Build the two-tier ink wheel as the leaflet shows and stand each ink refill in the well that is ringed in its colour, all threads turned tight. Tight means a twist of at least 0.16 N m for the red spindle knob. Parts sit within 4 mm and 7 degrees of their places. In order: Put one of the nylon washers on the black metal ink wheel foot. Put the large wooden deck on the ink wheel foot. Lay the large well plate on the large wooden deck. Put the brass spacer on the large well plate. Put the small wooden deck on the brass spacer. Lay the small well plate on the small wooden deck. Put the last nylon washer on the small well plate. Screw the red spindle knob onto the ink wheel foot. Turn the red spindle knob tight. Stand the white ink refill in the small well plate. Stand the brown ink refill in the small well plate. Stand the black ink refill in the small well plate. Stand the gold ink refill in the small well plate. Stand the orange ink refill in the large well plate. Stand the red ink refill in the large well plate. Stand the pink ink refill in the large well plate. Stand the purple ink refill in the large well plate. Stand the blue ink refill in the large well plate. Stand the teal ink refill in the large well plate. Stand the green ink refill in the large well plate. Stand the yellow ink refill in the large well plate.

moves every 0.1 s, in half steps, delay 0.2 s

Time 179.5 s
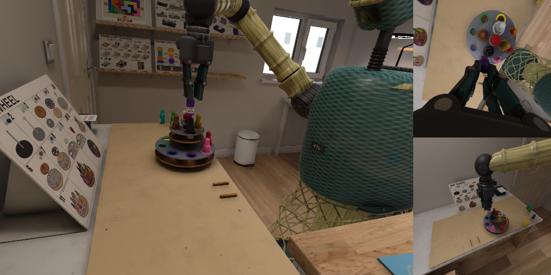C522 R498535418499600500590501543016e530461534

R503604495e472530486
R502584500e477526491
R502558502
R500528502
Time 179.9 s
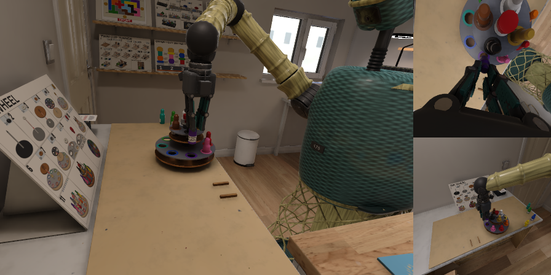C522 R500557415500600500590500543016e525466529

hold
hold
hold
R500510500
R502522500502498500500
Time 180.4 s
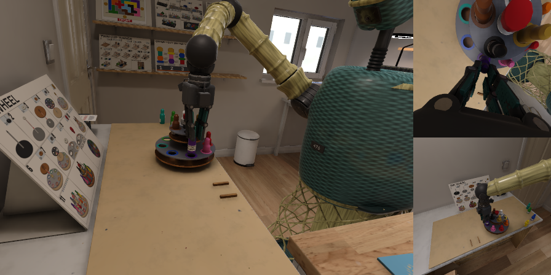C522 R500562415499600499590501543016e523468528

R502530500
R500530498
R500528498
R500526500
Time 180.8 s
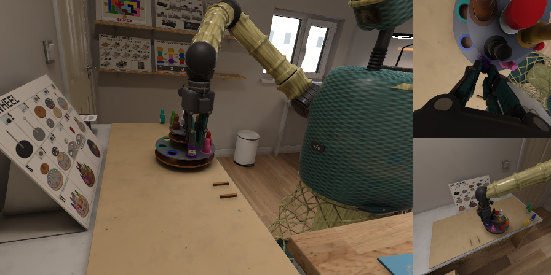C522 R500567415500600500590500544016e522469526

R500516500
hold
hold
R502500500500500500515
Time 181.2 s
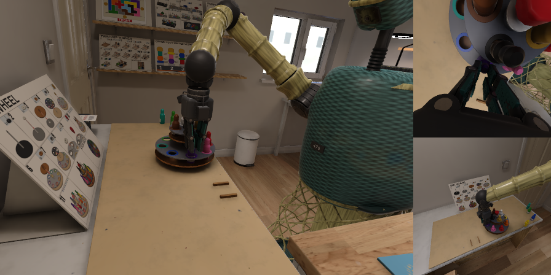C522 R500572415500600500590500544016e521470525

hold
R500500500
hold
R500494500
